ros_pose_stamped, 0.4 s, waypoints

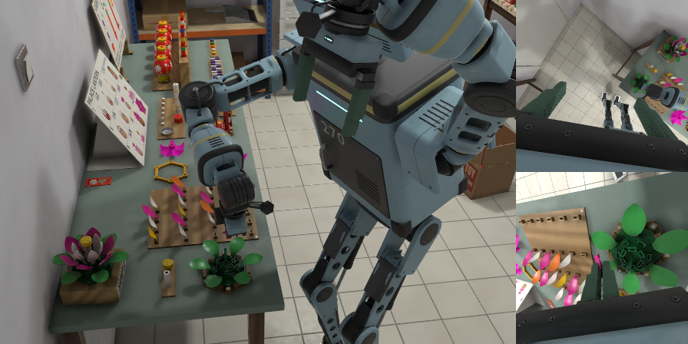R 401 -81 120, -11 -38 -92, 26 88 -39, 5. L 446 319 687, 21 0 -98, 0 -100 0, 110. Base. Camera 898 867 1084, -42 -69 -59, -85 52 0
right_pose: {position: {x: 0.4009, y: -0.0812, z: 0.1201}, orientation: {x: -0.137, y: -0.970, z: 0.198, w: 0.027}}
right_gripper: {position: 0.0052}
left_pose: {position: {x: 0.4457, y: 0.3186, z: 0.6871}, orientation: {x: 0.995, y: 0.000, z: 0.104, w: 0.000}}
left_gripper: {position: 0.1100}
base: {forward: 0.0000, left: 0.0000, turn_left: 0.000}

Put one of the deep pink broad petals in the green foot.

right_pose: {position: {x: 0.3958, y: -0.0172, z: 0.1125}, orientation: {x: 0.249, y: -0.949, z: 0.188, w: -0.050}}
right_gripper: {position: 0.0000}
left_pose: {position: {x: 0.4453, y: 0.3182, z: 0.6876}, orientation: {x: 0.994, y: 0.000, z: 0.105, w: 0.000}}
